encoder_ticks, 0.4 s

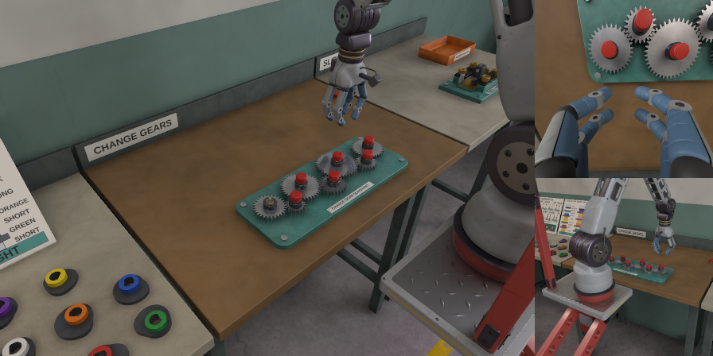R joints 13 26 117 0 36 -104, 730 -105 100, 0 0 -100, -1 100 0, 31, tips 19 -24 147, 18 23 147, -18 24 147, -18 -24 146. Torso joints 450. Base. Camera 168 626 608, 60 -50 -62, -65 -76 0
2193,2349,3384,2052,2458,869,31,19,-24,147,18,23,147,-18,24,147,-18,-24,146,450,0,0,2048

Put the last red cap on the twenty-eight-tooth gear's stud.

2252,2453,3195,2048,2540,814,31,19,-24,147,18,23,147,-18,24,147,-18,-24,146,450,0,0,2048
